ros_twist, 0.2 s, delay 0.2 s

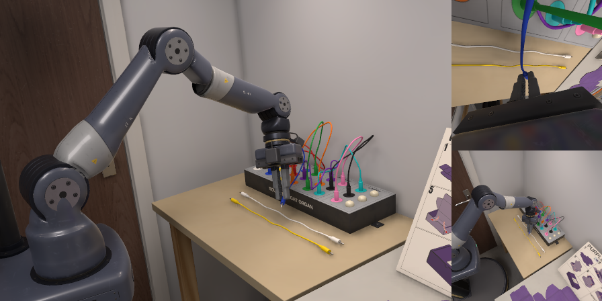R 577 23 77, -19 -40 -89, 64 -74 20, 9. Base. Camera 61 -956 554, 34 89 -30, 91 -39 -11

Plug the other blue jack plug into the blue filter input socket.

twist: {linear: {x: 0.047, y: 0.118, z: 0.056}, angular: {x: 0.05, y: -0.78, z: -0.73}}
gripper: {position: 0.000}
cmd_vel: {linear: {x: 0.000, y: 0.000}, angular: {z: 0.00}}
